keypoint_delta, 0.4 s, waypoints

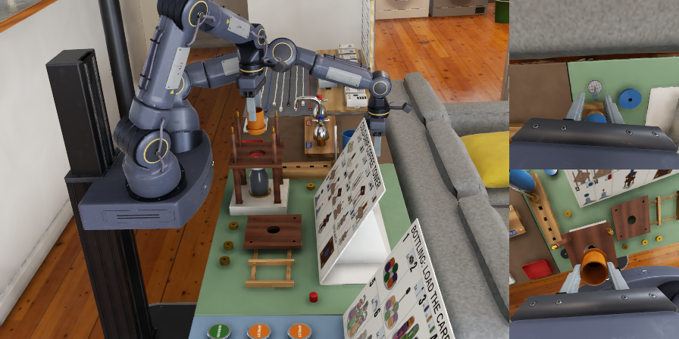R -44 634 1565, 0 100 0, -27 0 -96, 47. L 337 848 1712, -1 100 0, -21 0 -98, 35. Base. Camera 933, -3 46 89, 100 7 0

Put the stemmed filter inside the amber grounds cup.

R496558514494500491506500509 L500500499500499500500499500 B500501500
